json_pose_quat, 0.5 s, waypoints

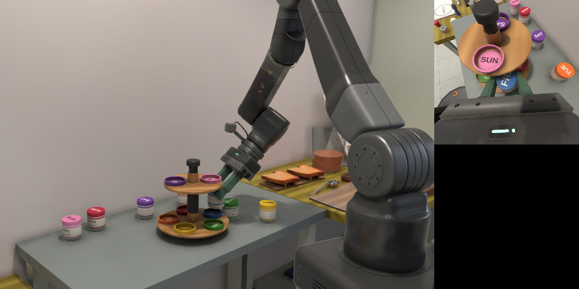R 511 131 884, 2 71 -71, 100 -2 0, 41. Camera -567 652 1309, 87 -42 -24, -43 -90 1
{"arm": {"position": [0.511, 0.131, 0.884], "rotation": [0.267, -0.660, -0.646, -0.275], "gripper": 0.041}}

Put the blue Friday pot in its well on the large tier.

{"arm": {"position": [0.509, 0.142, 0.862], "gripper": 0.038}}
